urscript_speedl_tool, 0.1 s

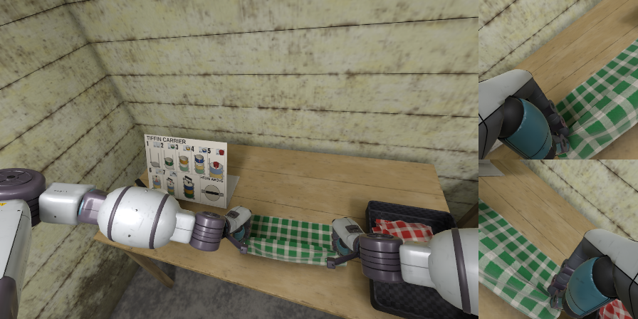R 205 747 311, -1 100 0, 4 0 100, 0, tips 19 48 154, 30 60 154, 3 61 154. L -99 749 382, 0 100 -1, -40 -1 -92, 0, tips 22 -41 153, 30 -59 154, 9 -57 153. Base. Camera 858, -11 70 71, 99 15 0

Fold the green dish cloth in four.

speedl(in_tool([-0.029, 0.171, 0.061, 0.04, -0.08, 0.31]), a=5) # right
rq_move(255) # right
set_thumb([0.000, 0.000, 0.000]) # right
set_index([0.000, 0.000, 0.000]) # right
set_middle([0.000, 0.000, 0.000]) # right
speedl(in_tool([-0.023, -0.173, 0.051, 0.04, -0.02, -0.23]), a=5) # left
rq_move(255) # left
set_thumb([0.000, 0.000, 0.000]) # left
set_index([0.000, 0.000, 0.000]) # left
set_middle([0.000, 0.000, 0.000]) # left
set_base([0.000, 0.000, 0.00])
